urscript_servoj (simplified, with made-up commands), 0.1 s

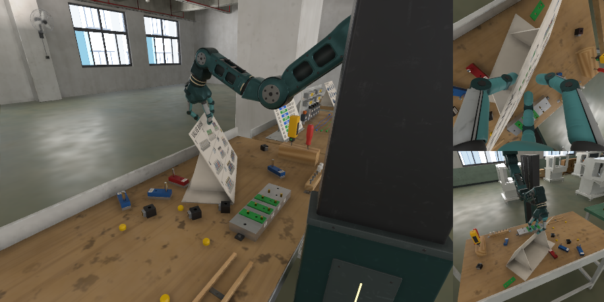R joints -81 43 75 -2 -84 146, 230 547 263, 38 -8 -92, 26 -95 19, 35, tips 0 -29 152, 21 12 153, -21 12 152. Torso joints 840. Base. Camera -572 125 493, 85 36 -38, 39 -92 1
servoj([-1.4103, 0.7501, 1.3056, -0.0372, -1.4642, 2.5532])
rq_move(195)
set_thumb([0.000, -0.029, 0.152])
set_index([0.021, 0.012, 0.153])
set_middle([-0.021, 0.012, 0.152])
set_torso([0.840])
set_base([0.000, 0.000, 0.0000])

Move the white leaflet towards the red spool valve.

servoj([-1.4245, 0.7644, 1.3325, -0.0450, -1.5060, 2.5639])
rq_move(202)
set_thumb([0.000, -0.022, 0.152])
set_base([0.000, 0.000, 0.0002])
